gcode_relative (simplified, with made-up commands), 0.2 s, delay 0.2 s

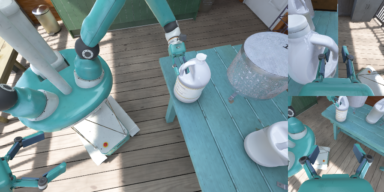R 449 -63 395, -9 81 -58, 99 14 4, 96. L 419 473 216, 81 -45 -38, -48 -88 0, 35. Camera 640 82 741, -40 28 -87, 65 76 -5

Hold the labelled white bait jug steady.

T1 G91 G1 X0.0 Y0.0 Z0.0 A0.0 B0.0 C0.0 S64.0
T2 G91 G1 X0.0 Y0.0 Z0.0 A0.0 B0.0 C0.0 S0.0
